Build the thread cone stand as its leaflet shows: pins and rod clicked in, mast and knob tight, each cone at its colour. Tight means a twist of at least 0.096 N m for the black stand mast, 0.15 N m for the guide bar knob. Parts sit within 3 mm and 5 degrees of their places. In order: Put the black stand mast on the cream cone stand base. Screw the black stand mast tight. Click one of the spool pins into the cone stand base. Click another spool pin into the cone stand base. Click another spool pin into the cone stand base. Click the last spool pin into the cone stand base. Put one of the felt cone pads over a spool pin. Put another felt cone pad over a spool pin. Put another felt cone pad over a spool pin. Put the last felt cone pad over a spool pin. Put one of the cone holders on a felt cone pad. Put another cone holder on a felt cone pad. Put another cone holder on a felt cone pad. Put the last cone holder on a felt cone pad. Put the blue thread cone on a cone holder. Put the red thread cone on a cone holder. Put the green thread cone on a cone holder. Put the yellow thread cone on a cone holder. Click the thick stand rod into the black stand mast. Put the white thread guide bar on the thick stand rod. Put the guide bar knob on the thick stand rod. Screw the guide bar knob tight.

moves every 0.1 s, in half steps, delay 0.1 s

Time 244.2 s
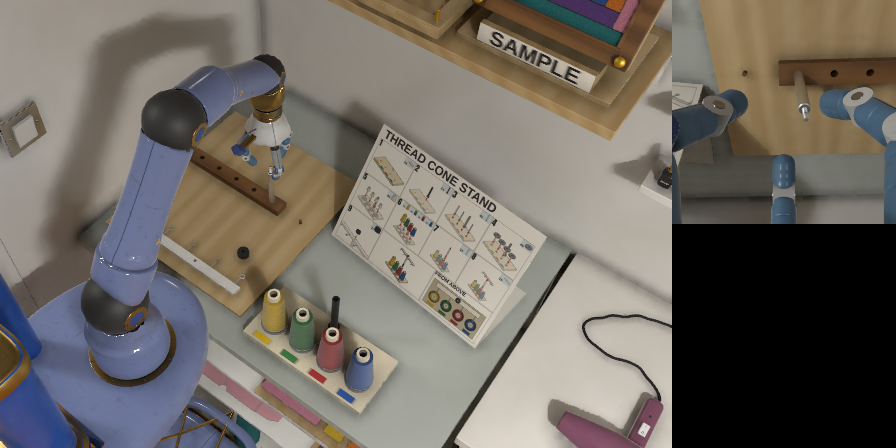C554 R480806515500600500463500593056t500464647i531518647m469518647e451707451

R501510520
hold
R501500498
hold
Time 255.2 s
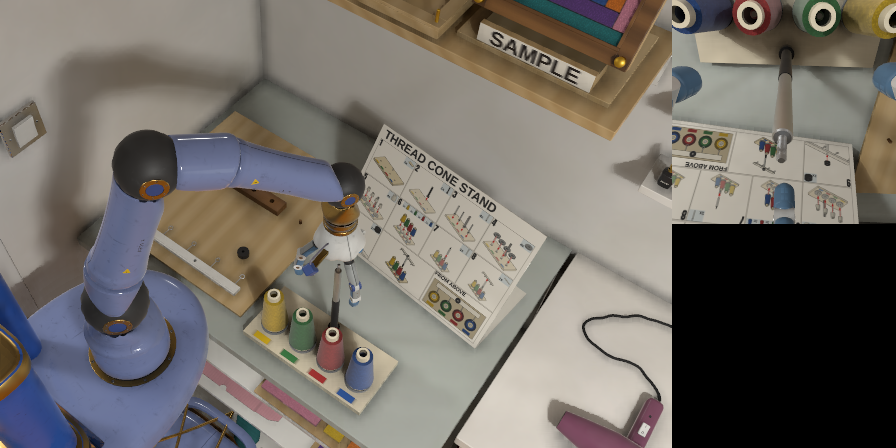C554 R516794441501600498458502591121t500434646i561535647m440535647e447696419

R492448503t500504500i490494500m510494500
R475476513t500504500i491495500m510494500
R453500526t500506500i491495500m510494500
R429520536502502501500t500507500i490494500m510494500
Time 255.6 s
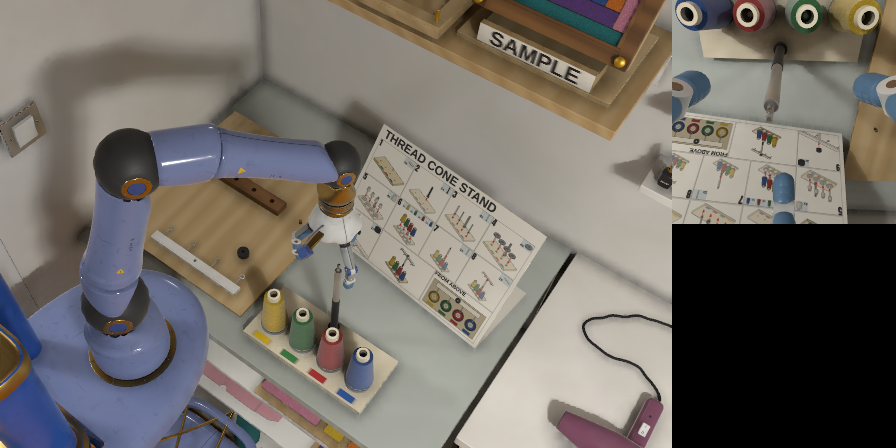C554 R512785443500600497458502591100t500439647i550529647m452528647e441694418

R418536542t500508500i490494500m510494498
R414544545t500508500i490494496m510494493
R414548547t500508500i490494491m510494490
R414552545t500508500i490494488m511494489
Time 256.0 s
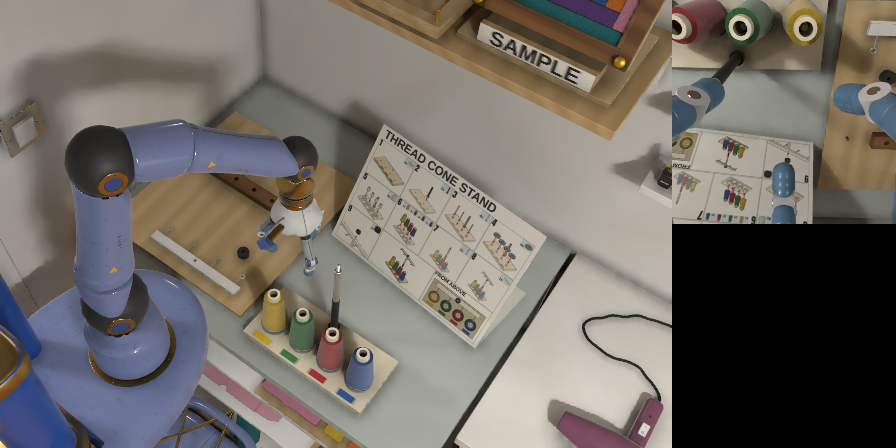C554 R494793452500600498459502591073t500449647i537521645m465520642e433692417

R415554543t500510494i490494489m509495492
R416556541504502502500t500512490i496498494m503498496
R418556542t500512487i497498497m502499498
R418558542t500511492
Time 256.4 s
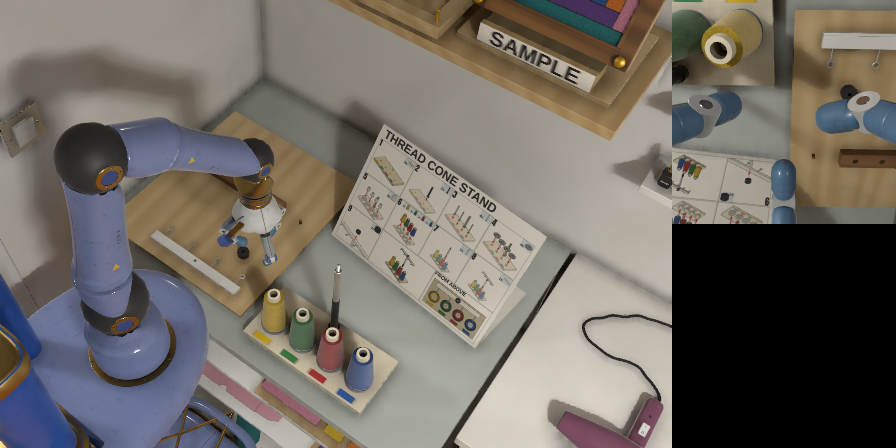C554 R478804460500600498459502591050t500461641i527515633m474515633e429692418

R420560543t500506500i495497498m505497498
R420562543t500495504i498499500m501499500
R420564541t500498500
R423566540503502503500t500501496m499501501
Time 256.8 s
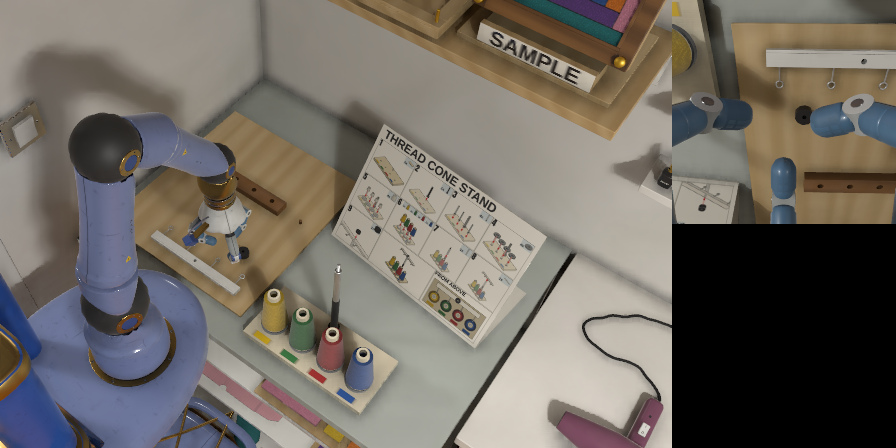C554 R458819469501600498460502592042t500467637i524513632m477513632e432693424

R425570540t500505496
R431570536t500500499i499500500m501500500
R438570530t500503498i493496497m507496497
R454560522t500502499i500500501m499500500
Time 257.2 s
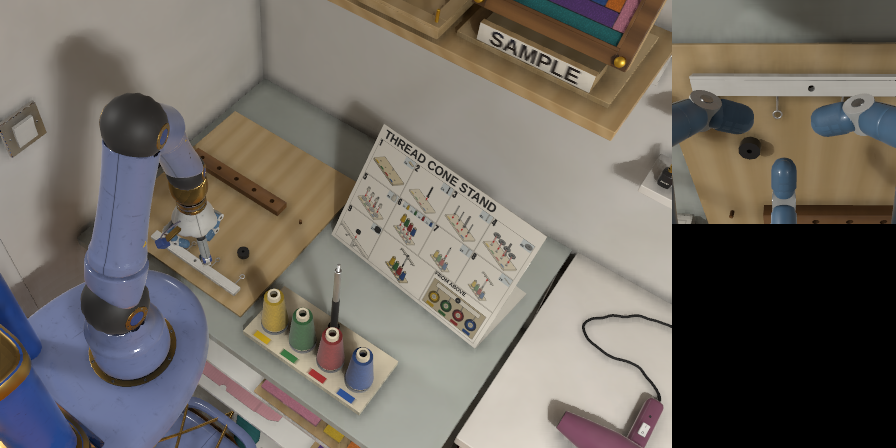C554 R442834477500600499460501592041t500470633i524514632m476514632e439698438

R475546513i502501501m498501501
R491528507
R497510503503500499500
hold
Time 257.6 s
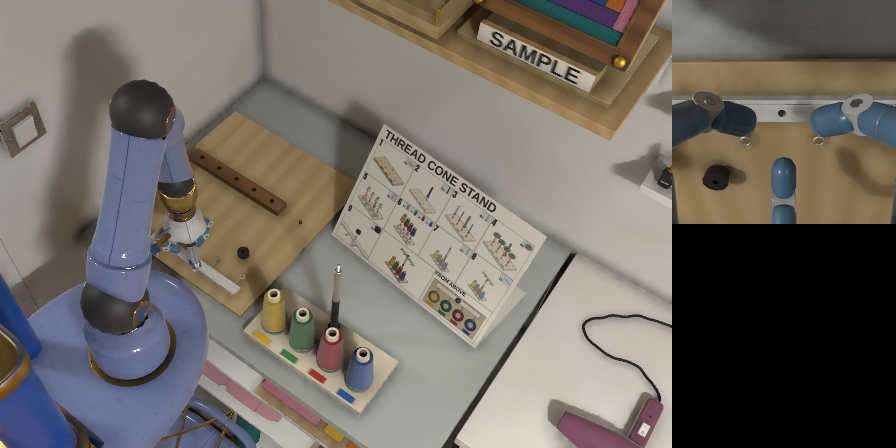C554 R437842480499600499461501592039t500472632i524514632m476514633e439703451

hold
R503504499
R504520500
R505536498
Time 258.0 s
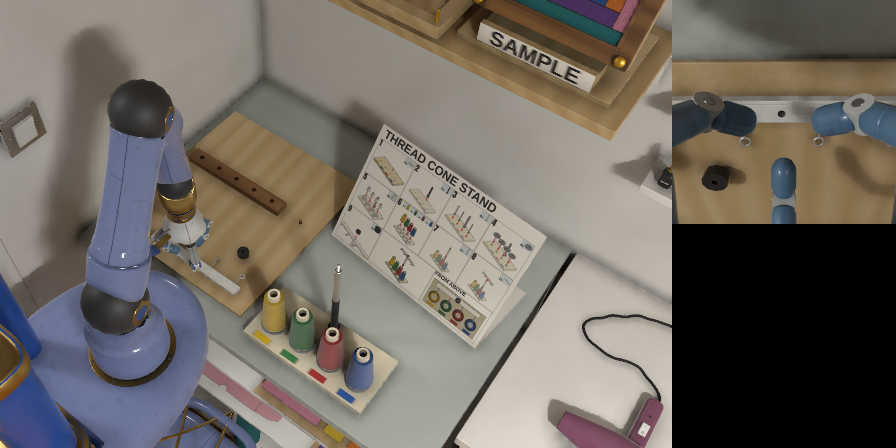C554 R438843480500600500460500592040t500472632i524514633m476514633e439703452

R504546500
R502548501
R500540500
R500528500
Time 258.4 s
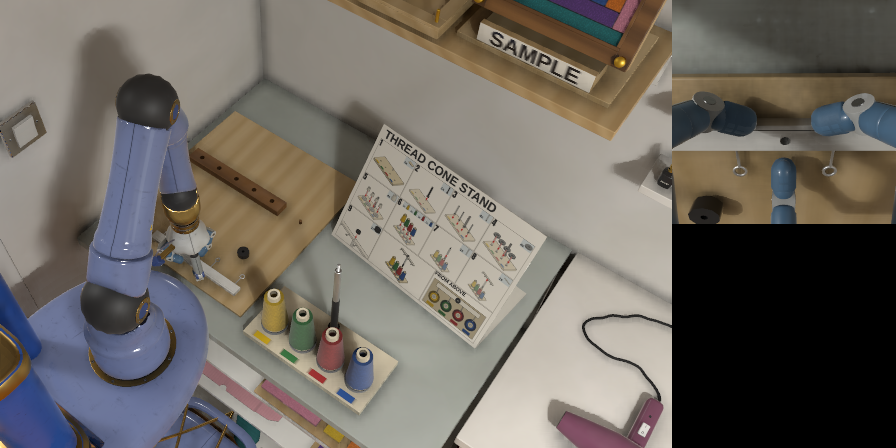C554 R438853480500600500460500592040t500472632i524514633m476514633e439710462

R500514500
Rt500500501
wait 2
Rt500504501i497498501m503498501
R500508500
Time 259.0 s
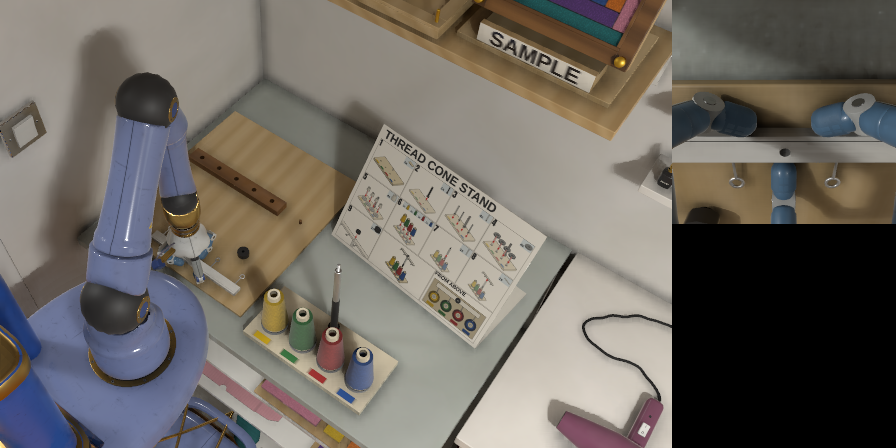C554 R438855480500600500460500592039t500472632i524514631m476514632e438712465

Rt500504501i497498501m504498501
Ri497498501m503498501
Rt500499501i497498501m499501501
Rt500497501i497499501
Ri497499501
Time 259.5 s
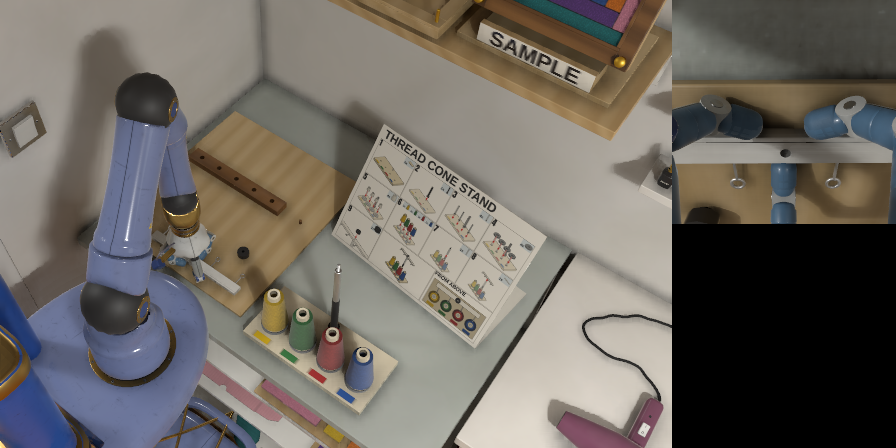C554 R438855480500600500460500592031t500476631i520511631m479512631e438712465

Ri497499501
R501508498i497499501
Rt500500501i499500501m501500501
Rt500503500i497499499m504499499
Ri496498499m505498499
Rt500503500
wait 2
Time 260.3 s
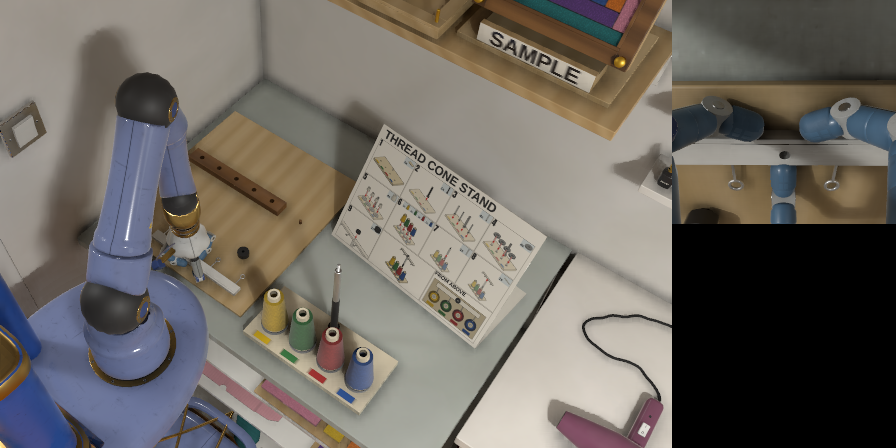C554 R438855480500600500460500592029t500477630i518509630m479512631e438712465

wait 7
R500498500
R500484500500502500500
R506462496502512501500
R516440492502524501500
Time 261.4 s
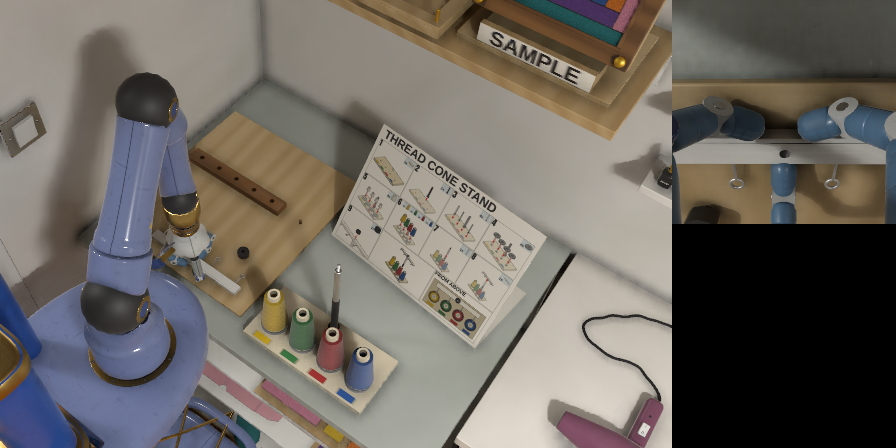C554 R438854480500600500461500592028t500478631i518508631m479512632e438711464

R533426488500538500500t500503499i495499498m506497498
R549420481499552502500
R559420477499560502500
R565422473499564502500
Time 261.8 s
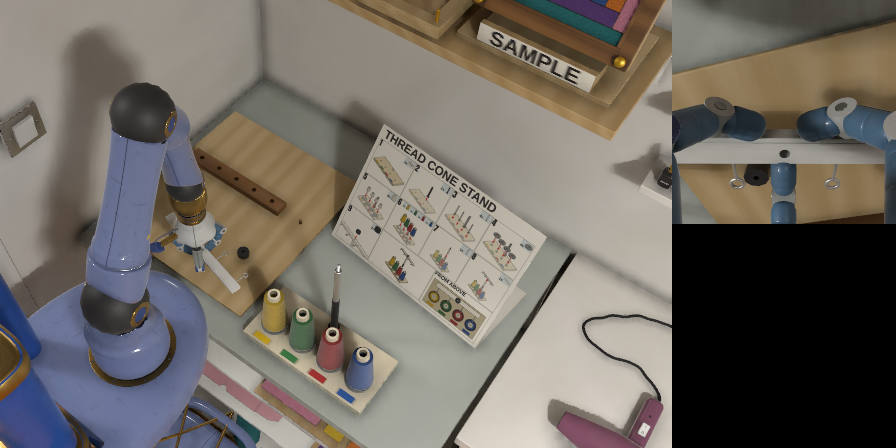C554 R443841478500600501482499598027t500478631i517508631m479512632e441701446

R568424472499566502500
R571428469497568501500
R573430465497570501500
R574432463498572499500i496501499m507496497
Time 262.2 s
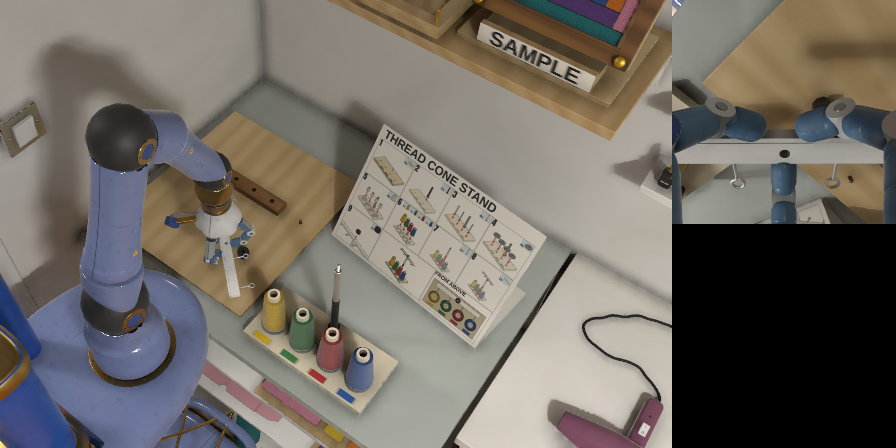C554 R459823471499600501536499593026t500479631i517507631m479512632e436694429

R574434461498574499500
R574436461500574500500m506496497
R575438460500576500500
R576438458498578499500
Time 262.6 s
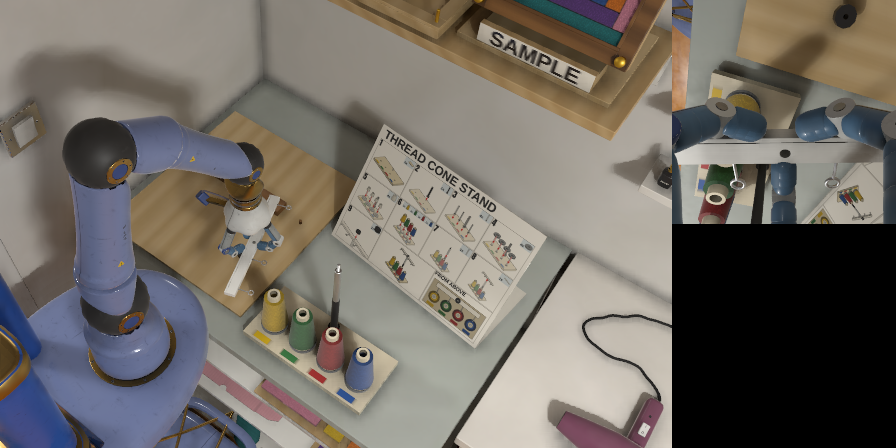C554 R475808463499600501579500561026t500479631i516507631m479512632e431692420

R578440459497578501500
R578442459497578501500
R578446457498578499500
R578448457498578499500
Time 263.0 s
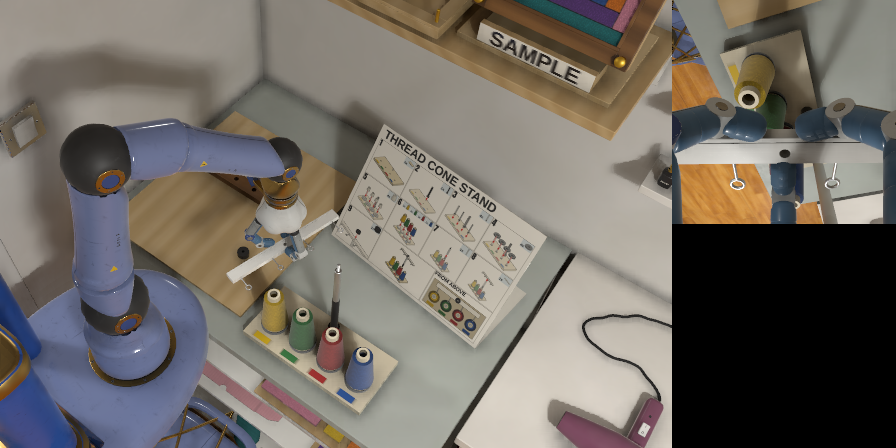C554 R491795455499600501600501506026t500479631i516507631m479511632e431692418

R578452459498576499500
R576460462498574499500
R566472467500562500500
R552486474501546498500
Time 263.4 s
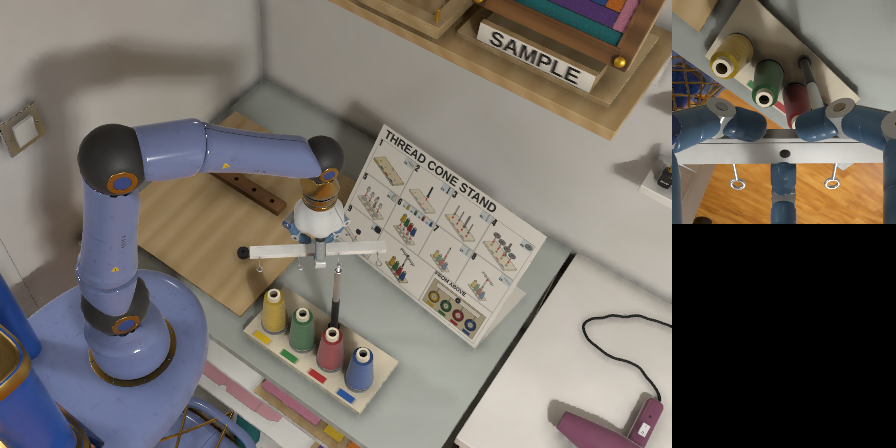C554 R508785446499600500587501451026t500479631i516507631m479511632e438693419

R533498483499532497500
R516506493498520499500
R507508499500510500500
hold
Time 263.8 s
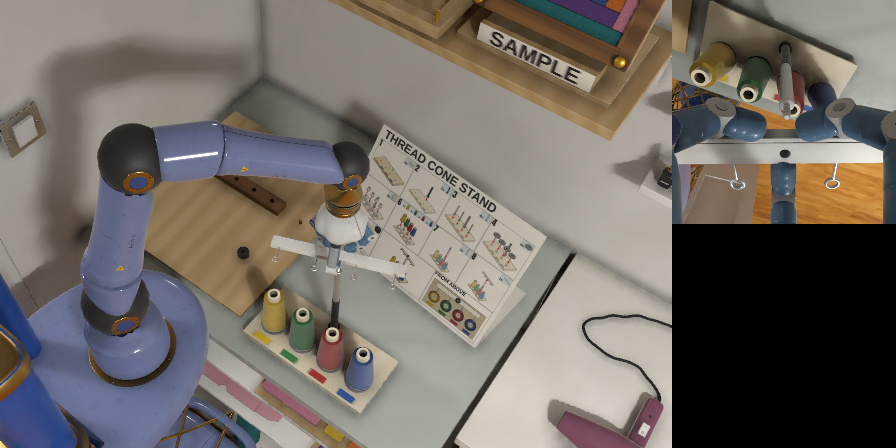C554 R516784442499600500571501429026t500479631i516507631m479511632e443695421

hold
hold
R499502502
R499508502
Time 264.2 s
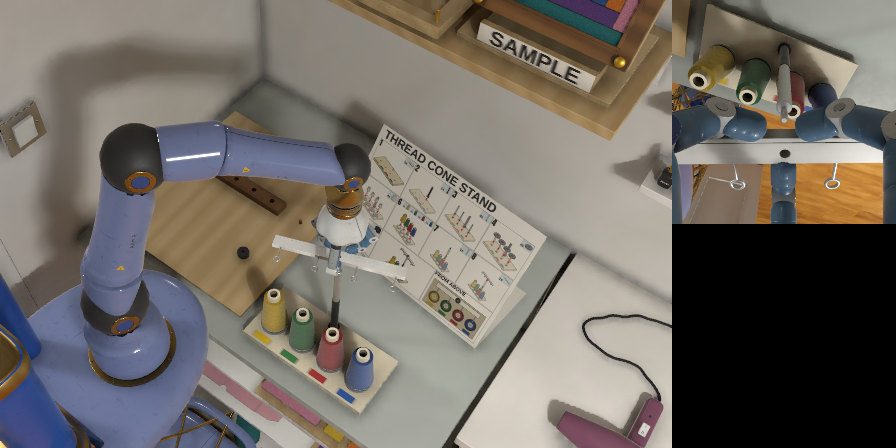C554 R517784442499600501570501428026t500479631i516507631m479511632e443695421

R498510504501500498500
R500510504
R501510503t500501500i496502499
R499510502500498500500
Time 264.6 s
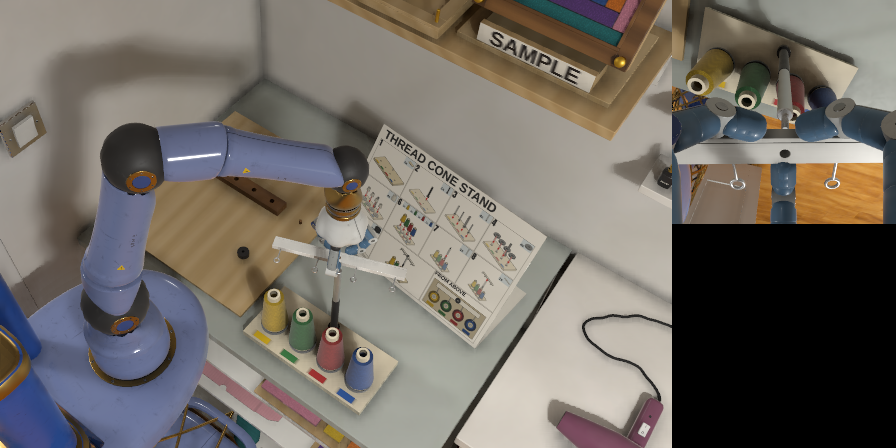C554 R517787443500600501570501428026t500479631i516507631m479511632e443695421

R499510502
R500510500t500502499i496500498m506497497
R500510500
R500510500
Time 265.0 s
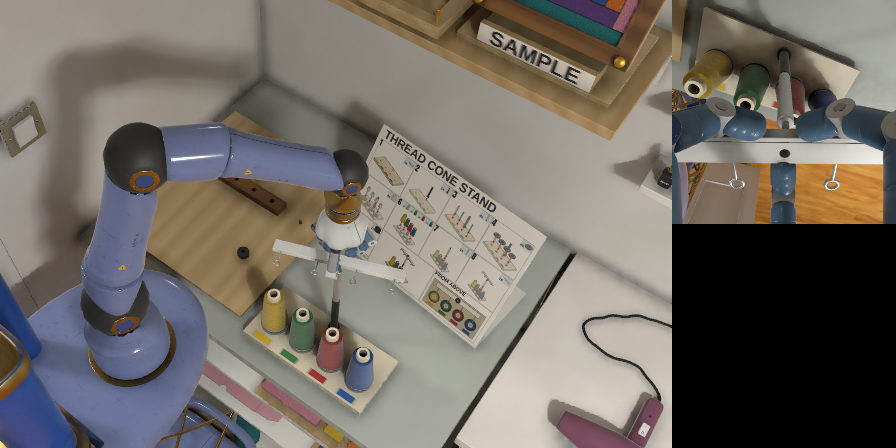C554 R517789443500600501570501429026t500479632i516508631m479511632e444695421

R500510500
R500510500
R500510500
R500512500
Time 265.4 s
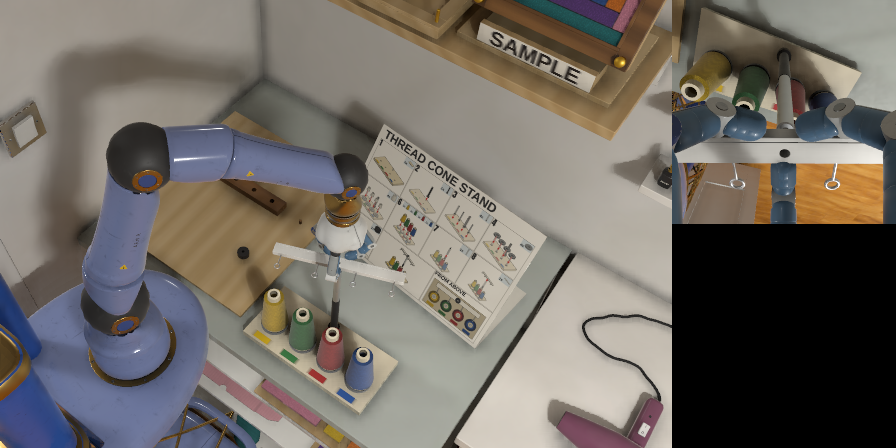C554 R516791443500600501570501429026t500479632i516508631m479512632e445695422

R500512500
R500510500
R500510500
R500510500
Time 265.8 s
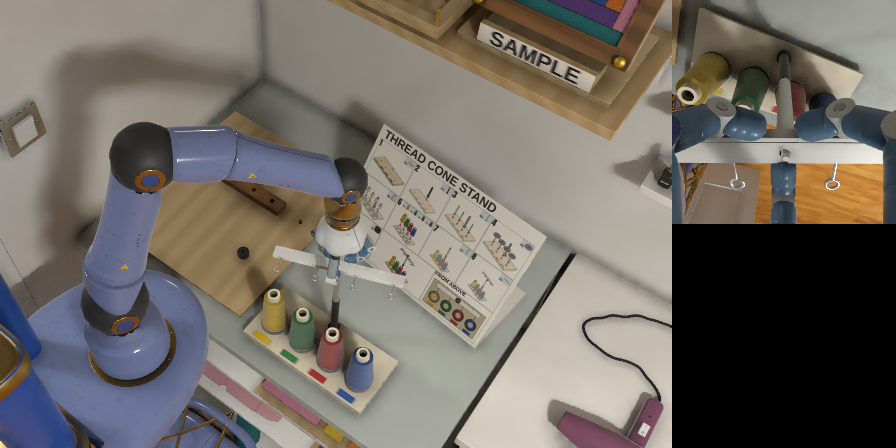C554 R516794443500600501570500429026t500479632i516507631m479512632e446696422

R500510500
R500510500
R500498500
hold
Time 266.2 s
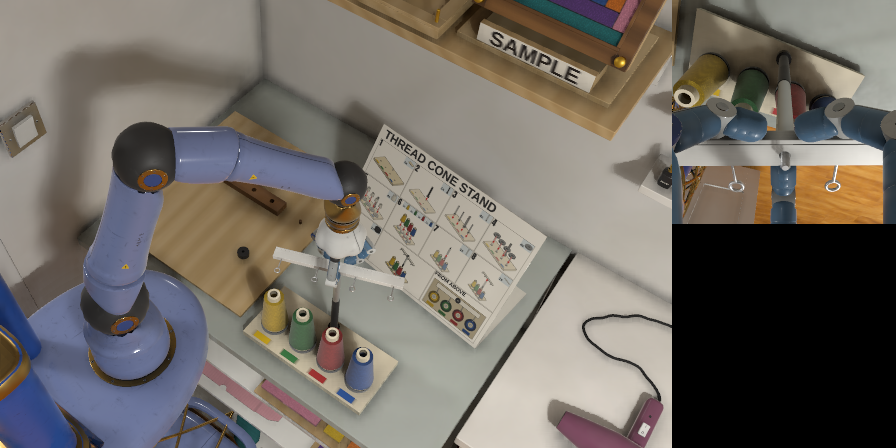C554 R516796443500600501570500429025t500479631i516507631m480511631e447696423

hold
hold
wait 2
R500500500500496500500i497501499m505498498
R500500500500492500500t500501500i499500500m502499500
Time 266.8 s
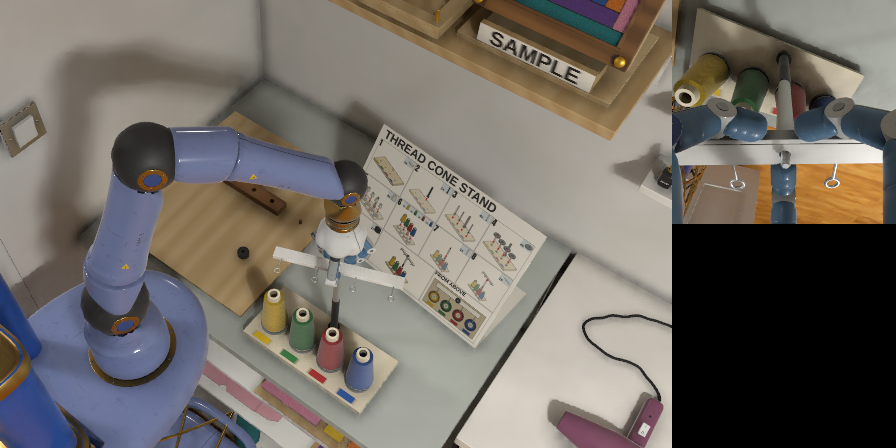C554 R517795443500600501570500429025t500479631i516507631m479511632e446696423

R500498500t500499500i501500500m499500500
R500498500500496500500t500498500i501501500m499500500
R500498500500496500500t500498500i502502500m498501500
R500494500t500497500i502502500
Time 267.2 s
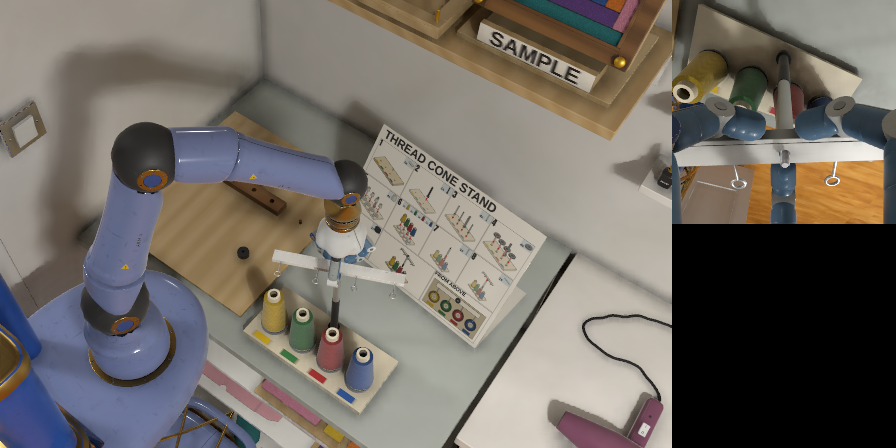C554 R517795443500600501574501432028t500478632i518507631m478512633e446696422

R500478500t500495500i505504500m496502499
R497462501500496500500i505505501m497502500
R495456507500476500500t500497501m499501500
R489460517500452500500i503503501
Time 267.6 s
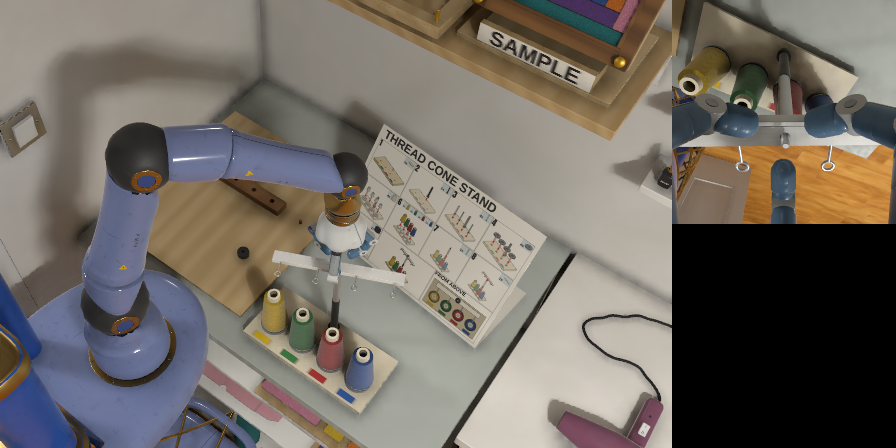C554 R516789443500600501576500435038t500473632i522511632m475514632e445695422

R475480535500434500500
R463502554500424500500
R454522563500418500500
R448536563500418500500
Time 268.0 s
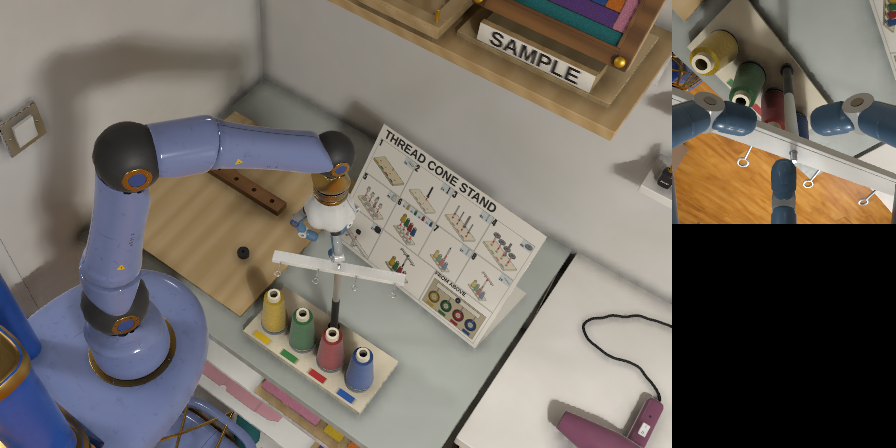C554 R510787452500600501598500481040t500472633i524513632m475514632e441694421

R444544561500418500500
R442550561500416500500
R441556560500416500500
R437560558500418500500
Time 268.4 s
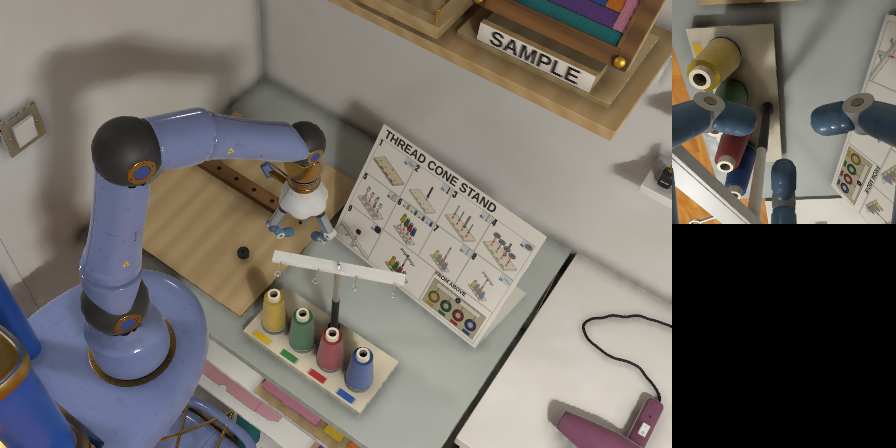C554 R499795464500600501593500536040t500472633i524513632m475514632e440694424

R434564555500418500500
R434570551500418500500
R435572547502418501500
R436574545503420499500
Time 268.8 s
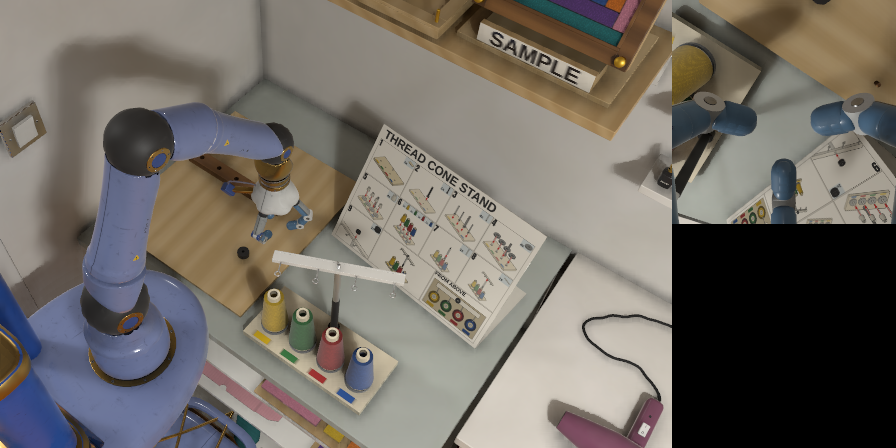C554 R484812477500600500548501588040t500472633i524513632m475514632e442696429

R436578539501424498500
R440582536500426500500
R449582529500430500500
R461576521503438499500
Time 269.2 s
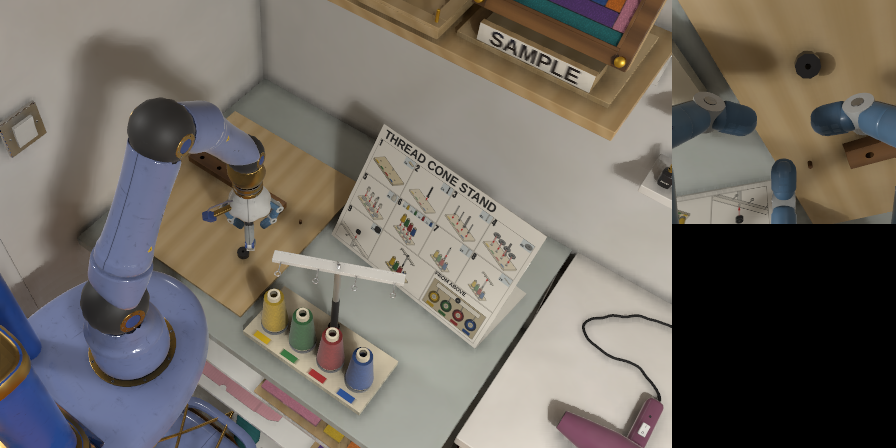C554 R470829485500600499491501600040t500472633i524513632m475514632e448701439

R476560512502452501500
R489542506500468500500
R497522501501484498500
R498506499
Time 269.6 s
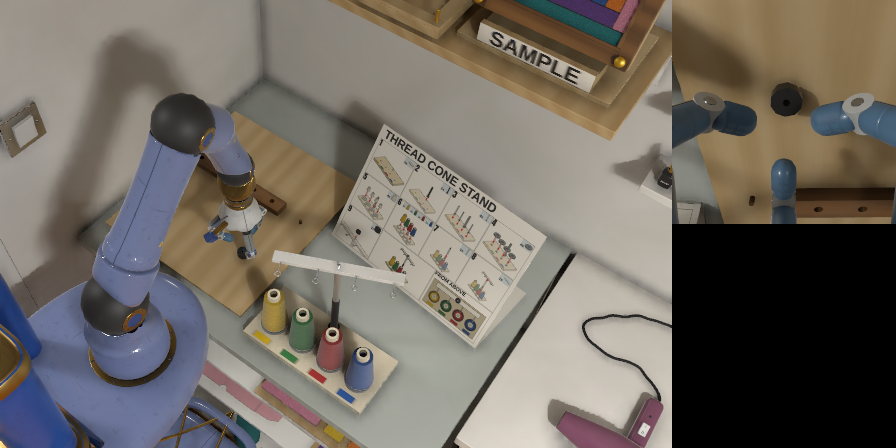C554 R466841487500600500460500592040t500472633i524513632m475514632e454707449

hold
hold
R500518500m501500500
R498536499499502502500
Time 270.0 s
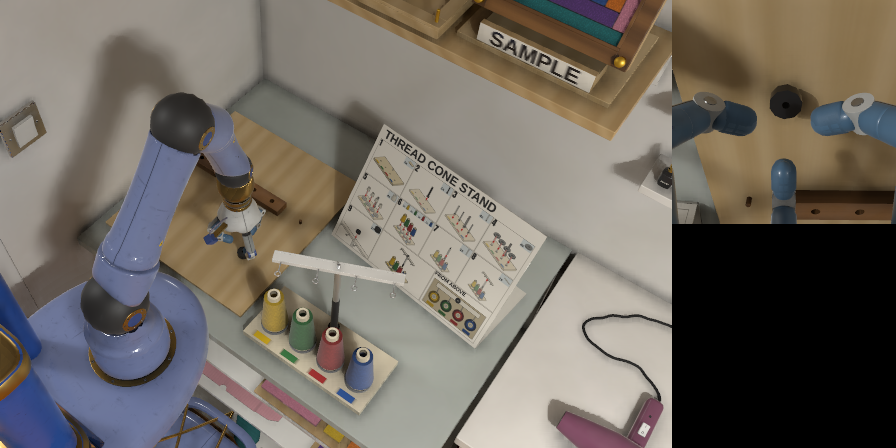C554 R466842487501600500459500591040t500472633i524513632m475514632e454707449

R499542502
R500542500
R498536499
R500526500
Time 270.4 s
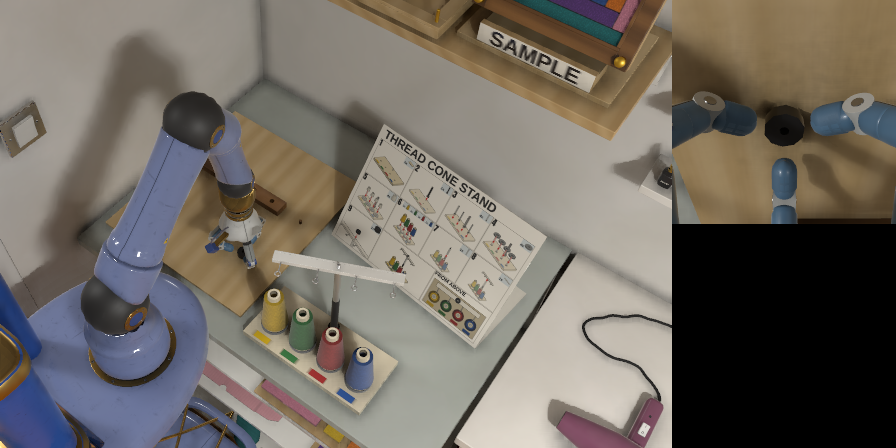C554 R465851487500600500460500592039t500472633i524513632m476514632e457713456

R500514500
hold
hold
hold
Rt500505500i496498500m504497500
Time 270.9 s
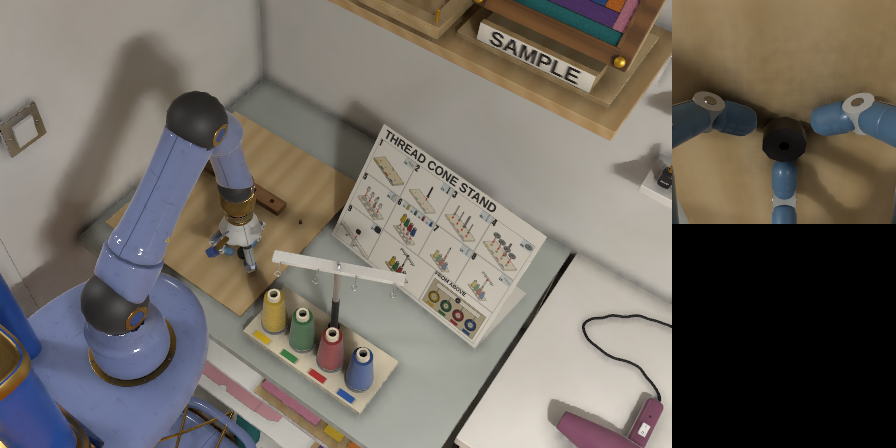C554 R465854487500600500460500592039t500472633i524513632m476514632e458715458

R500500500
Ri496498500
Rt500503500i496498500m504498500
Rt500503500i496498500m504498500
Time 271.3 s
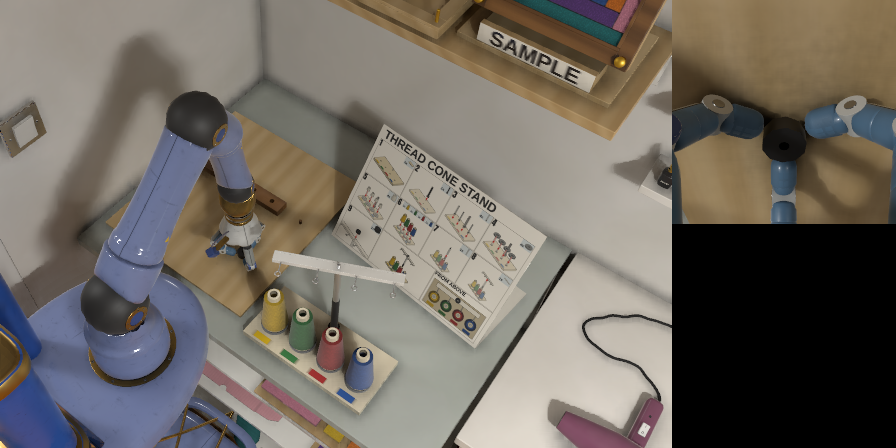C554 R465854487500600500460500592030t500477633i520511632m480511632e458715458

Rt500503500i496498500m504498500
Rt500504500i496498500m504498500
Rt500501499i497499499m502499499
Rt500504497i492496495m507496495
Rt500508494i488493491m512493491
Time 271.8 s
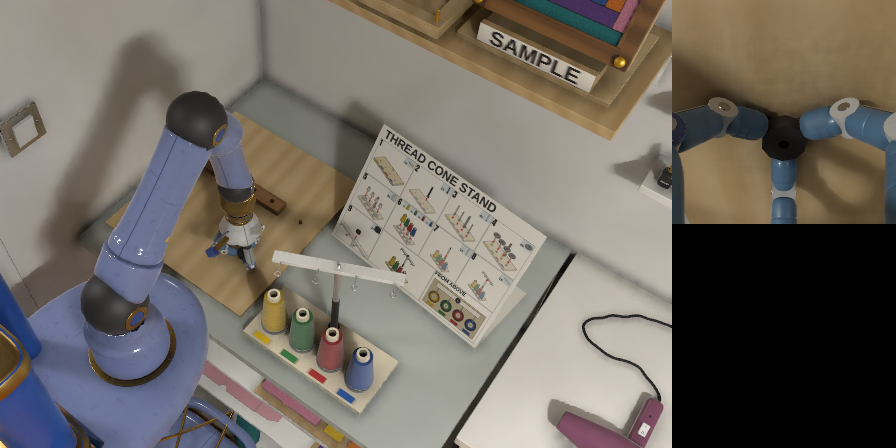C554 R465854487500600500460500592024t500480633i518510633m483510633e458715458

Ri487493491m513493491
hold
hold
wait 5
R500490500
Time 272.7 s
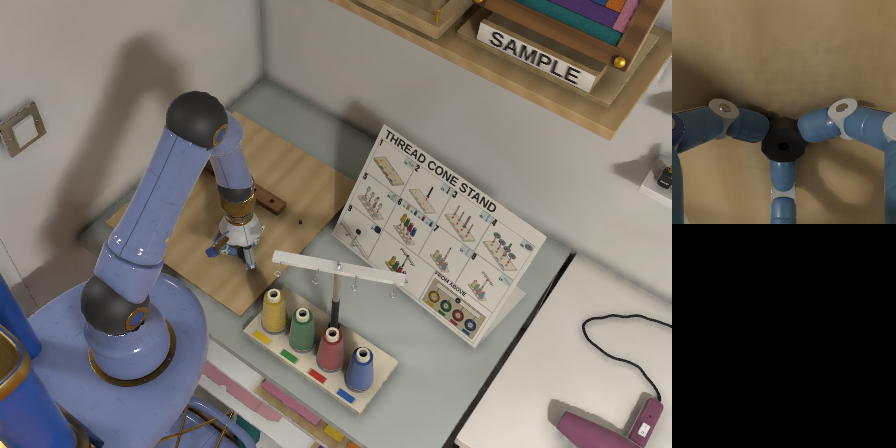C554 R465854487500600500460500592022t500481631i517509631m484509631e458715458

R500476500500498500500
R506454496500492500500
R516432493500484500500
R529418488500478500500
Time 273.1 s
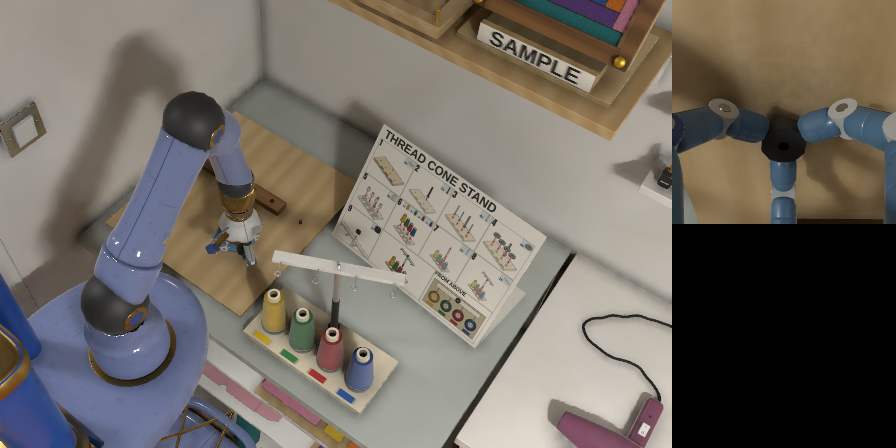C554 R466848487500600500458500591022t500481631i517509631m484509631e457712454

R543410481500472500500
R553408476500470500500
R560410471499468502500
R563414468499468502500
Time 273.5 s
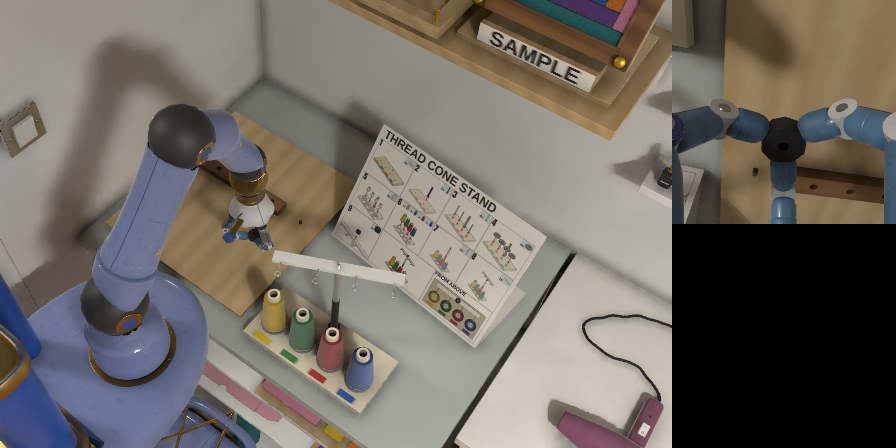C554 R474829483500600501441500581022t500481631i517509631m484509631e455702437

R567416465498468499500
R566418460498466499500
R567422454499466502500
R567424448499466502500
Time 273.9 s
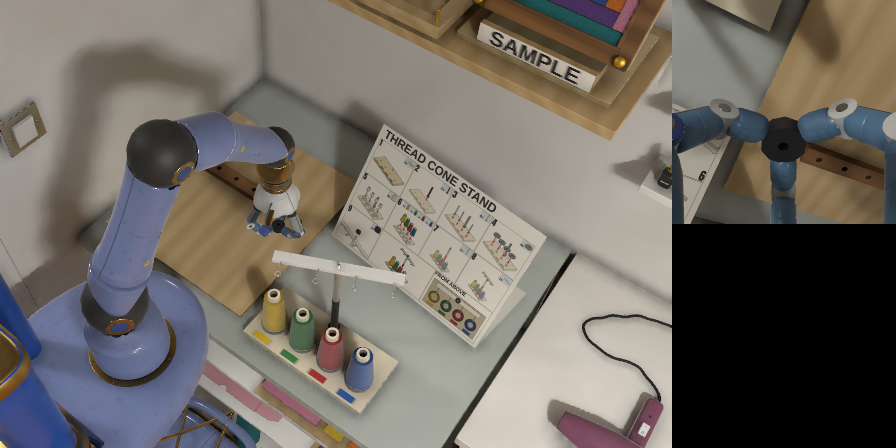C554 R488811476500600500423500564022t500481631i517509631m484509631e450697425

R566428445498466499500
R562430439498466499500
R560434434498464499500
R558440429500466500500
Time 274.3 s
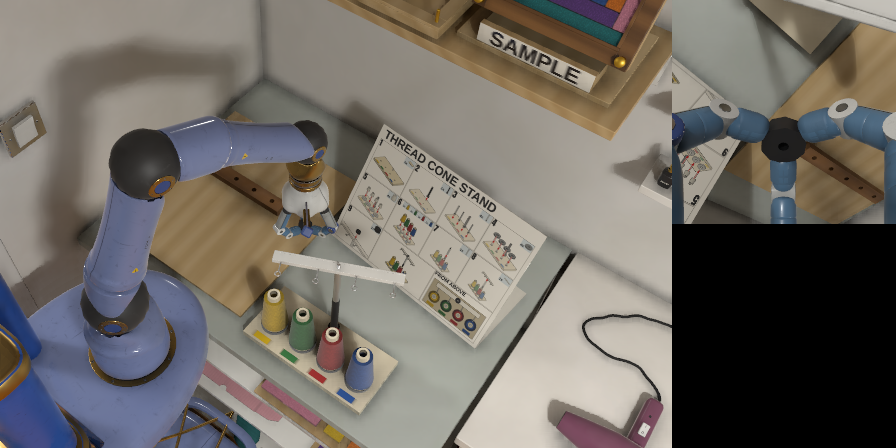C554 R502795464500600500409500542022t500481631i517509631m484509631e446695418

R553448424498468499500
R542462429498472499500
R530480443498478499500
R519496460498484499500
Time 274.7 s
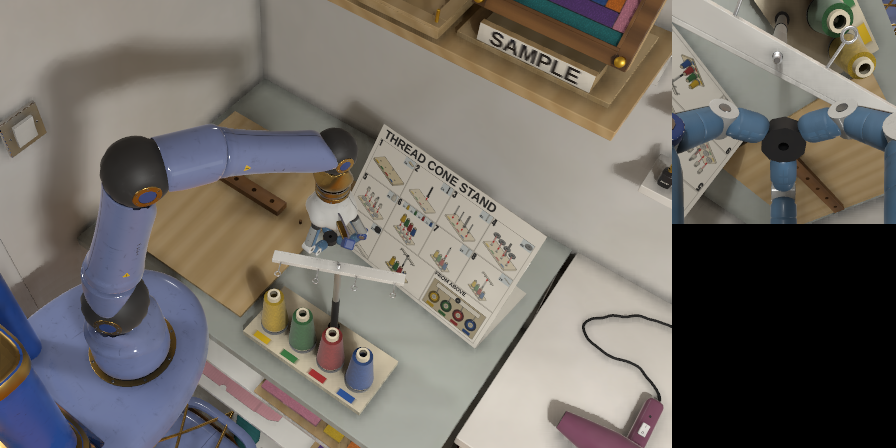C554 R513784449500600501402500519022t500481631i517509631m484509631e444694414

R510508480500490500500
R505510493500496500500
hold
hold
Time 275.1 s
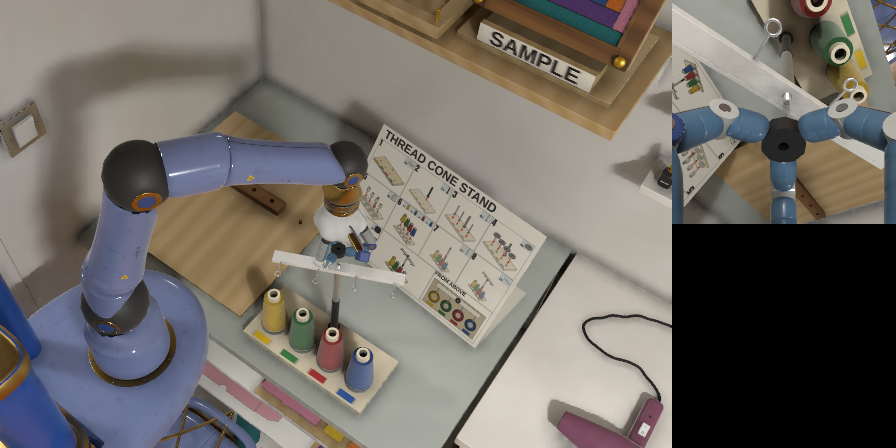C554 R516785443500600501401500511022t500481631i517509631m484509631e445695413

hold
R498502499
R500506496
R500508494498500499500
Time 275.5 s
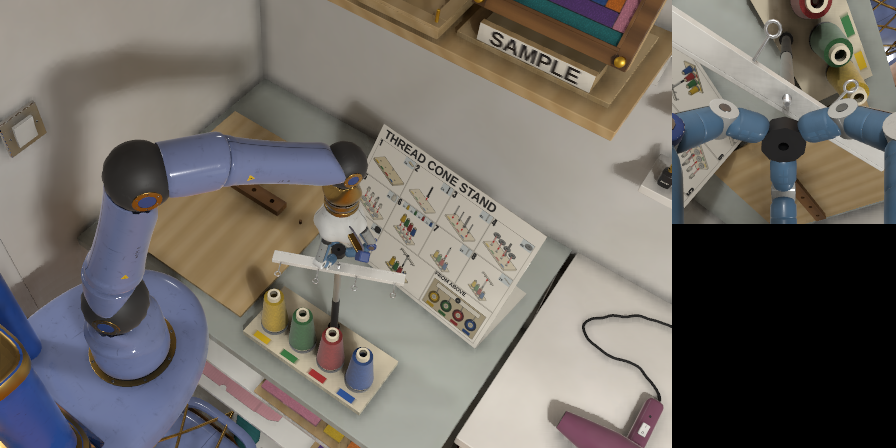C554 R516785443500600500401500511022t500481631i517509631m484509631e445695413

R501508492
R502508494
R502508494499500502500
R500510496
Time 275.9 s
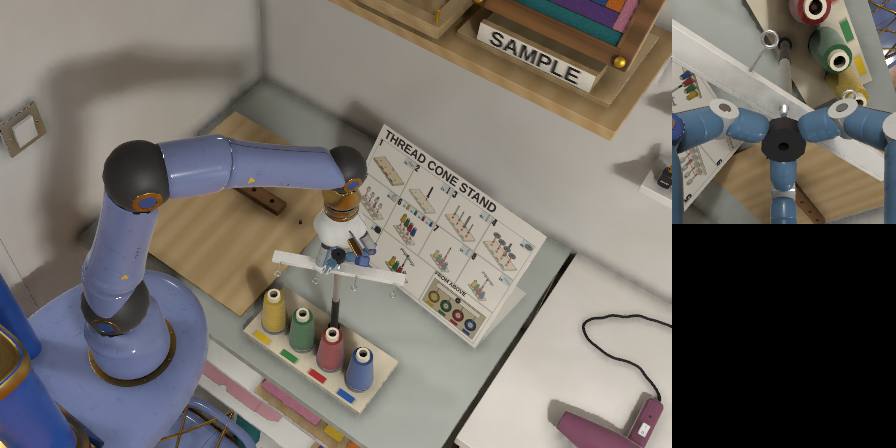C554 R516787442500600500401500511022t500481631i517509631m484509631e446695413

R499510497
R501510498
R501510498
R500510500
